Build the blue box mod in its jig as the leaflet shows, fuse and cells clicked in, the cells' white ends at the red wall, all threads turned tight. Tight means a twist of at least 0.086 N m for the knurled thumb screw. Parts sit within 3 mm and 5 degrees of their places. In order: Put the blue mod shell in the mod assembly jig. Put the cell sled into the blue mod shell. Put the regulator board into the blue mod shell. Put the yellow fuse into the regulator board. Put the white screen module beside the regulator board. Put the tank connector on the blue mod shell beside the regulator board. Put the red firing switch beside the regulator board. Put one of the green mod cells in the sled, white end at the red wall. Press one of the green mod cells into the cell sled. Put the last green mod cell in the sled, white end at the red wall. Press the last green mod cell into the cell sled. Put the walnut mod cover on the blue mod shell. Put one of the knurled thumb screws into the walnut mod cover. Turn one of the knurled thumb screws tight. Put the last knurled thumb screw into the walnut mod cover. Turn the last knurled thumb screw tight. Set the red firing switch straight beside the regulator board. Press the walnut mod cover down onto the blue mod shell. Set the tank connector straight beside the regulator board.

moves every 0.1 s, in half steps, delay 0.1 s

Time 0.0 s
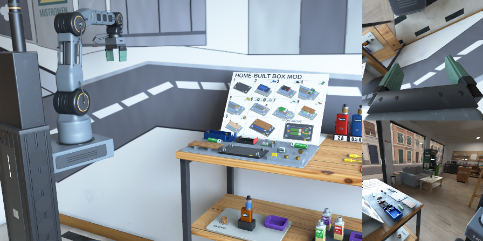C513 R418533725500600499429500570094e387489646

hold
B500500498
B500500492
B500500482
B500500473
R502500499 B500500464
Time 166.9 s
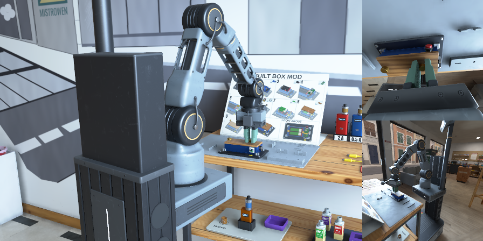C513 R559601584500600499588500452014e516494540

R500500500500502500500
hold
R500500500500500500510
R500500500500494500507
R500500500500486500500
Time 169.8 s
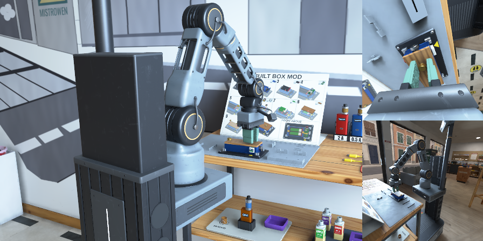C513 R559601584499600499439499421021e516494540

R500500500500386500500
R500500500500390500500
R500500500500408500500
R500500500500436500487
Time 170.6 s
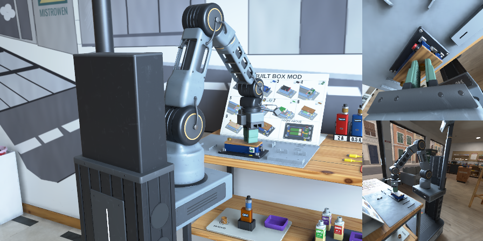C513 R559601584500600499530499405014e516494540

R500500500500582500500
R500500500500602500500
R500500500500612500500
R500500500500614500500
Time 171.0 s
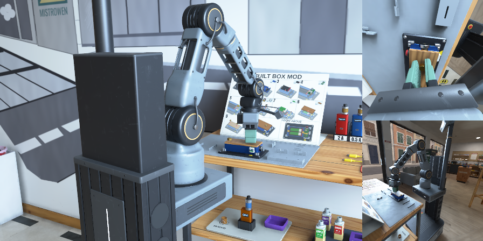C513 R559601584500600499466499406014e516494540

R500500500500614500500
R500500500500616500500
R500500500500614500500
R500500500500614500500
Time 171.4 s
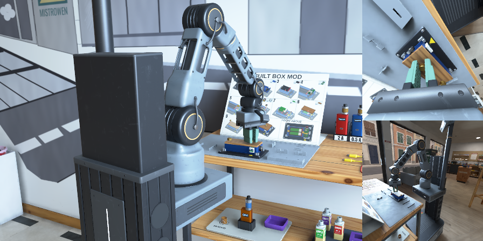C513 R559601584499600499407499463014e516494540

R500500500500616500500
R500500500500616500500
R500500500500616500500
R500500500500616500500
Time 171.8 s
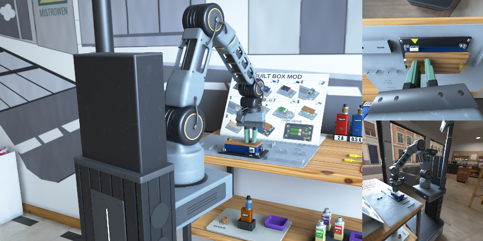C513 R559601584499600500411500545014e516494540

R500500500500618500500
R498500501500616500500
R498500501500614500500
R500500500500614500500
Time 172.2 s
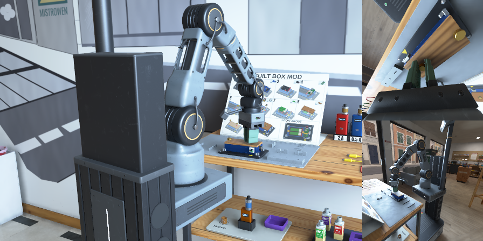C513 R559601584500600500476500597014e516494540

R499500498500616500500
R497500499500616500500
R498500501500614500500
R498498501500616500500
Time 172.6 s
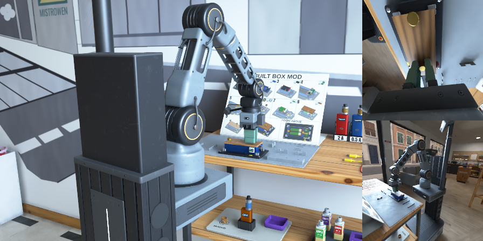C513 R559602584500600500558500582014e516494539

R498500501500614500500
R500500500501616502500
R500500500501616502500
R500498500500612500500
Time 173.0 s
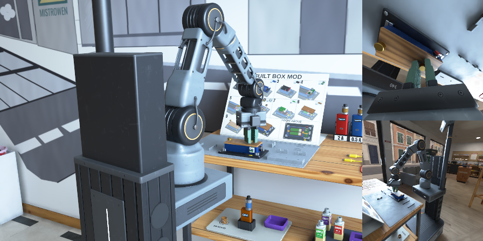C513 R559602584500600500599500510014e516494540

R500498500500592500500
R500500500500566500500
R500500500500536500500
hold
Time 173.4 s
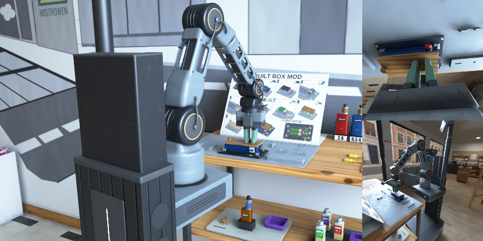C513 R559602584500600500588500452014e516494540

R500498500500502500500
hold
hold
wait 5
R500498500500494500510
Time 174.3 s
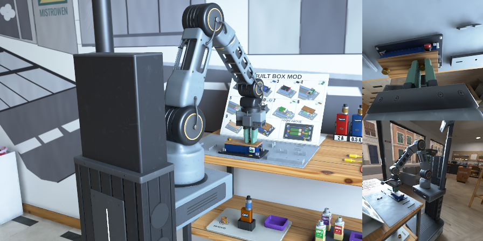C513 R559602584500600500587500450014e516494540

R500498500500486500507
R500498500500466500500
R500498500500444500500
R500500500500418500500
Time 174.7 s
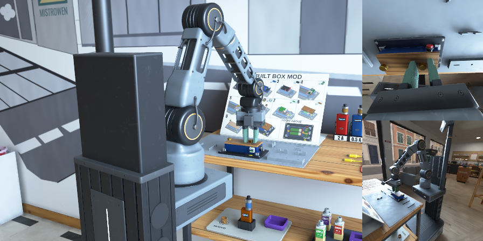C513 R559601584500600500594500467024e516494539

R500500500500398500500
R499500498500388500500
R500500500500384500500
R500500500500384500500
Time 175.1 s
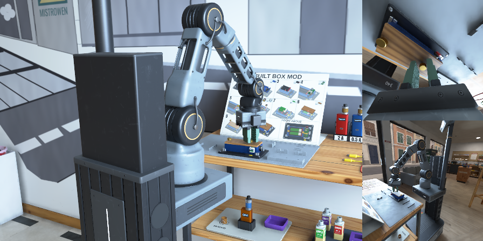C513 R559601584500600500591500541021e516494539

R500500500500386500500
R500500500500386500500
R500500500500384500500
R500500500499386498500
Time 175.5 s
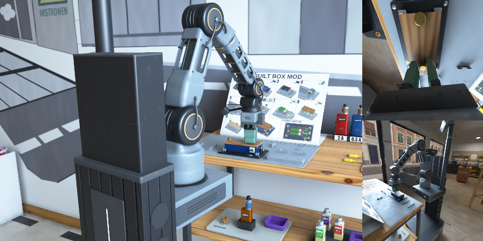C513 R559601584499600500529500596021e516494539

R500500500499386498500
R500500500500386500500
R500500500500386500500
R500500500500386500500
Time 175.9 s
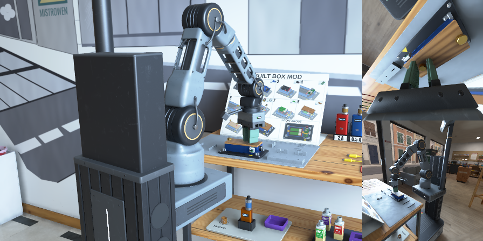C513 R559601584500600500448500585021e516494539

R500500500500384500500
R500500500500384500500
R500500500500384500500
R500500500500386500500
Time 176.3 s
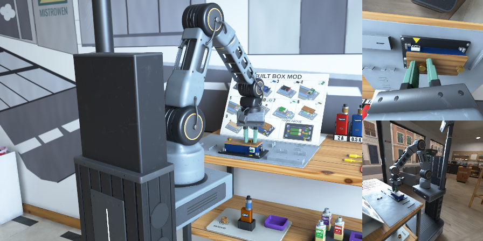C513 R559601584499600500401499516021e516494539

R500500500499386498500
R502500499499386498500
R500500500500384500500
R500500500500384500500
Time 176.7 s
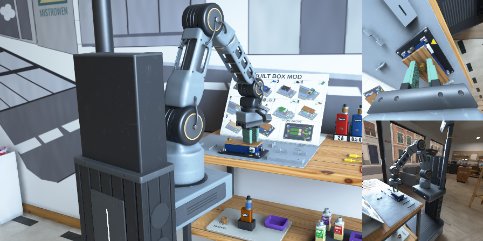C513 R559601584500600499423499436021e516494539

R500498500500386500500
R500498500500386500500
R500500500500390500500
R500500500500408500500
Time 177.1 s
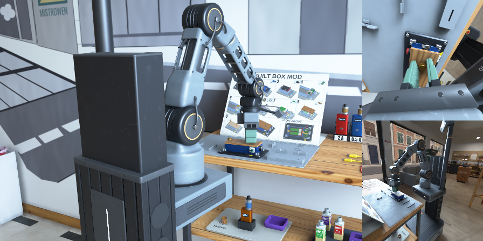C513 R559601584500600499497499400021e516494539

R500500500500434500487
hold
R500500500500500500500
R500500500500530500500
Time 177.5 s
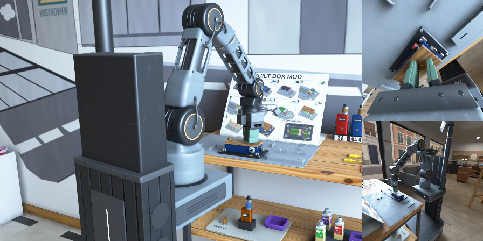C513 R559601584500600499535500406021e516494539

R500500500500556500500
R500500500500584500500
R500500500500604500500
R500500500500612500500
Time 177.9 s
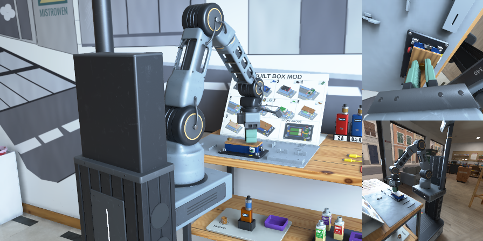C513 R559601584500600499487499401014e516494539

R500500500500616500500
R500500500500614500500
R500500500500614500500
R500500500500616500500
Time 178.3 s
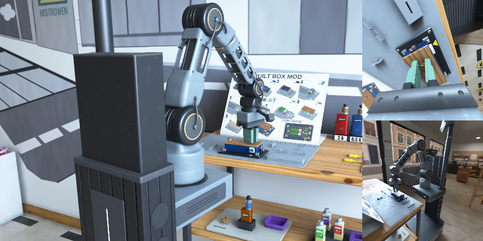C513 R559601584500600499417499444014e516494540

R500500500500616500500
R500500500500616500500
R500500500500616500500
R499500498500614500500
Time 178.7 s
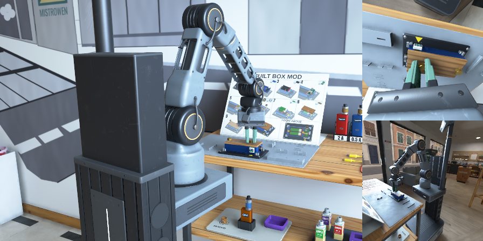C513 R559601584499600500404500527014e516494540

R499500498500614500500
R499500498500616500500
R500500500500616500500
R500500500500616500500
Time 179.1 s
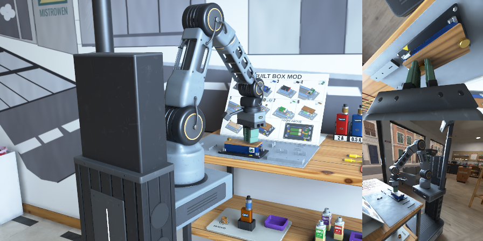C513 R559601584500600500456500590014e516494539

R498500501500616500500
R498500501500616500500
R498500501500614500500
R498500501500614500500
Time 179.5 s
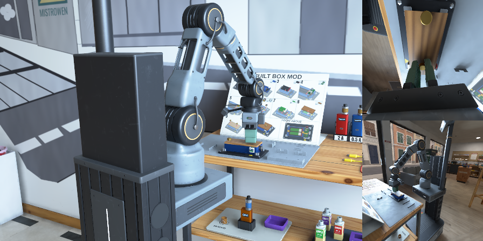C513 R559601584500600500540501592014e516494539

R498500501500614500500
R498500501500616500500
R498500501500614500500
R500500500500616500500
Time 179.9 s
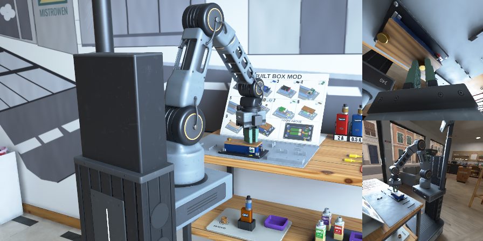C513 R559601584500600499595500531014e516494540

R500500500500612500500
R500500500500590500500
R501500502500566500500
R501500502500538500500
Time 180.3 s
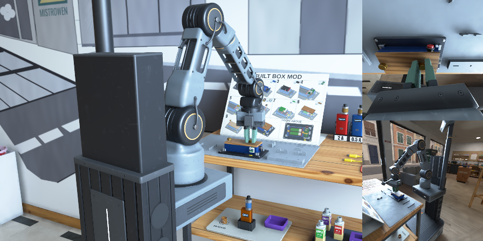C513 R559601584500600499592500460014e516494540

hold
R500500500
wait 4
R500502500
hold
hold
R500502500502494499510
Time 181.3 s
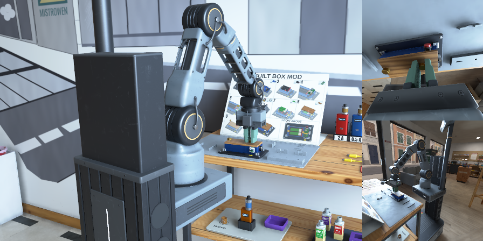C513 R559601584499600499587500450014e516494540

R500502500502486499507
R500502500500466500500
R500502500498444501500
R500502500500416500500
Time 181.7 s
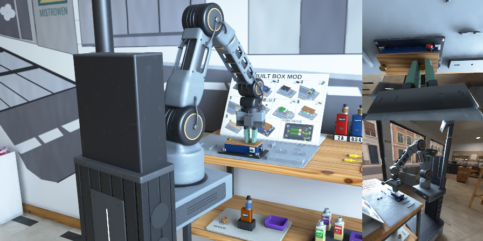C513 R559601584500600500594500467019e516494539

R500500500500396500500
R500498500500386500500
R500500500500384500500
R500500500500386500500
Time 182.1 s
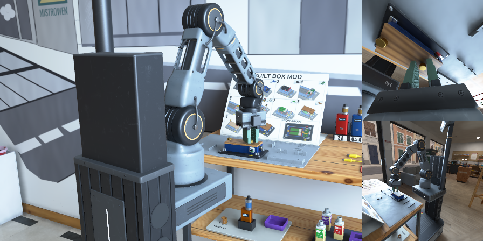C513 R559601584500600500591501541021e516494540

R500500500500386500500
R500500500500386500500
R500500500500384500500
R500500500500384500500
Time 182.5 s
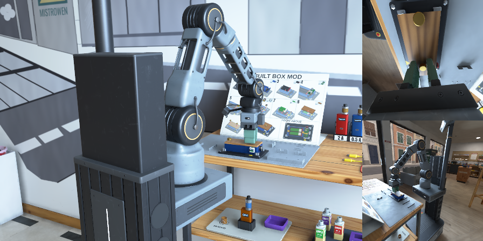C513 R559602584500600500530500595021e516494540

R500500500500384500500
R500500500500384500500
R500500500500386500500
R500500500500386500500
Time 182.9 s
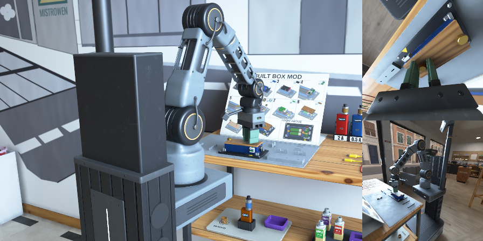C513 R559602584500600500447500585021e516494540

R500500500500386500500
R500500500500384500500
R502500499500386500500
R502500499500386500500
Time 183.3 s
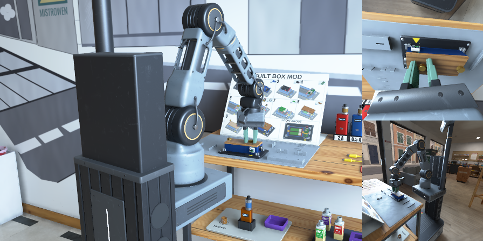C513 R559602584499600500401499516021e516494540

R500500500500386500500
R500500500500384500500
R500500500502384499500
R500500500502386499500
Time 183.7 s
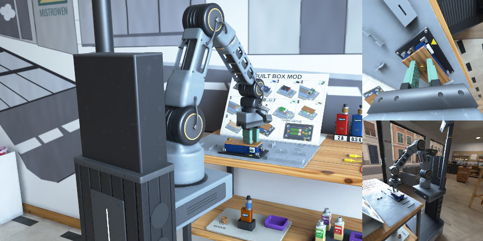C513 R559602584499600500423499436021e517494540

R500498500499386498500
R500500500499384498500
R500500500500388500500
R500500500500408500500
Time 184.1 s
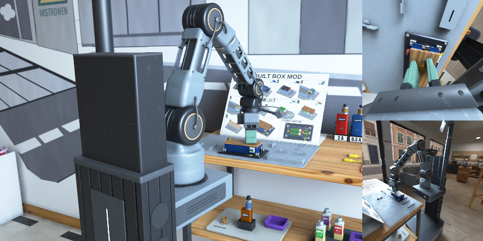C513 R559602584500600500497500400021e516494540

R500500500500434500487
R500500500500468500500
R500500500500502500500
R500500500500532500500
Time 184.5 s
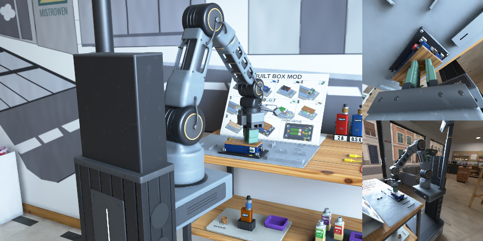C513 R559602584500600500535500406014e516494540

R500500500500556500500
R500500500500582500500
R500500500500604500500
R500500500500614500500
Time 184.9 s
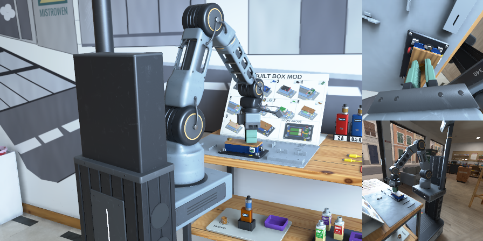C513 R559602584500600499488499401014e516494540

R500500500500616500500
R500500500500616500500
R500500500500616500500
R499500498500614500500
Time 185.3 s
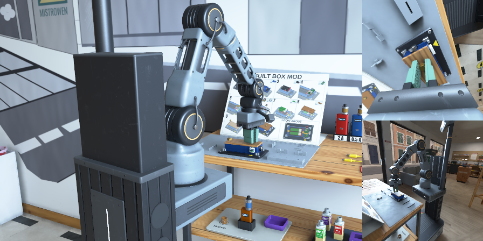C513 R559602584500600499417499445014e516494540

R499500498500608500500
R500500500500584500500
R500500500500556500500
R500500500500540500500
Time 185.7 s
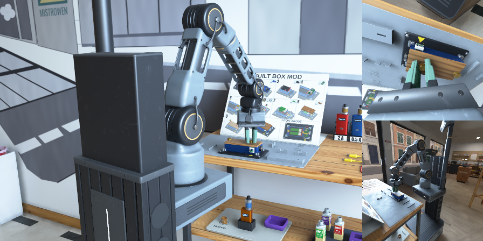C513 R559602584500600499401500511014e516494540

R500500500500538500500
R500500500500538500500
R500500500500544500500
R500500500500570500500
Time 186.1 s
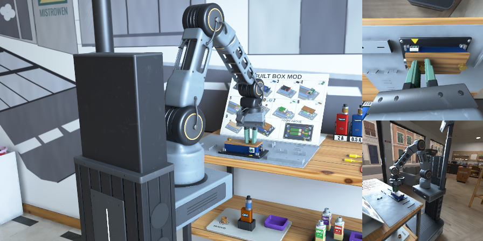C513 R559602584499600499408500539014e517494540

R500500500500598500500
R500500500500610500500
R500500500500614500500
R498500501500614500500
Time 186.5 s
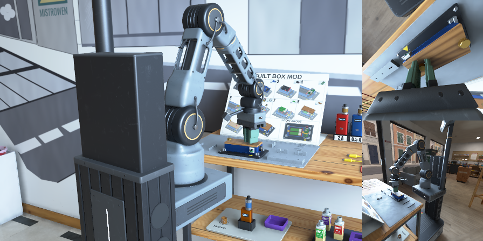C513 R559602584499600499456500590014e517494540

R498500501500614500500
R500500500500616500500
R500500500500614500500
R500500500500614500500
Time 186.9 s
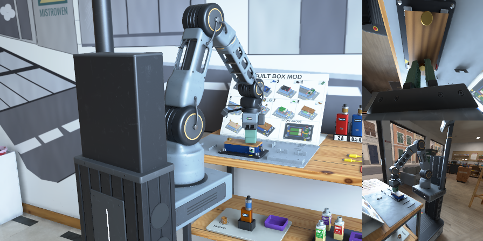C513 R559602584499600500539501592014e517494540

R500500500500614500500
R500500500500616500500
R500500500500614500500
R500500500500616500500
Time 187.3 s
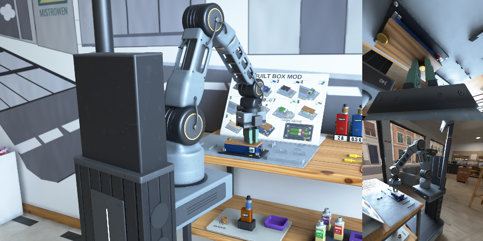C513 R559602584500600500595501531014e517494540

R500500500500612500500
R500500500500590500500
R500500500500564500500
R500500500500536500500
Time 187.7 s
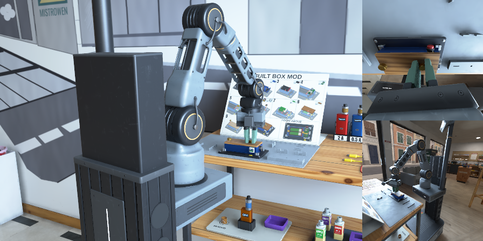C513 R559602584500600500591500460014e516494540

hold
hold
hold
R500500500500494500510
R500500500500486500507
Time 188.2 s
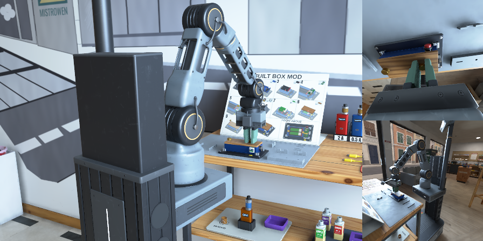C513 R559602584500600500587500450014e516494540

R500500500500466500500
R500500500500444500500
R500500500500418500500
R500500500500398500500
